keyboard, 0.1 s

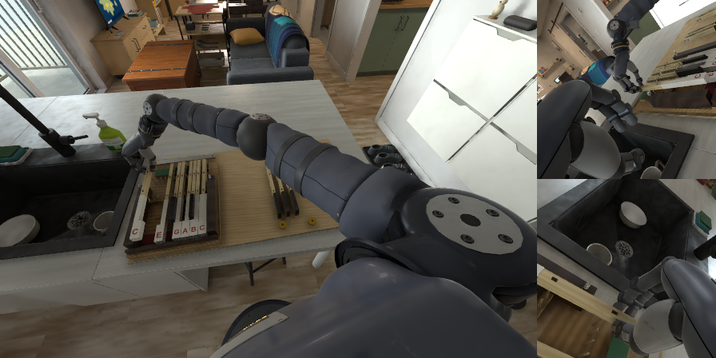R -394 490 423, -2 100 -8, -98 -3 -18, 6, tips 15 35 124, 23 56 126, 6 56 125, -11 43 56, -22 42 51. L -577 366 106, 25 90 35, -52 44 -73, 27, tips 15 -26 124, 24 -68 125, 6 -68 125, -10 -40 66, -21 -39 60. Base. Camera 1498, 0 79 62, 100 0 0

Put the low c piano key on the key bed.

R> a1 f1 x6
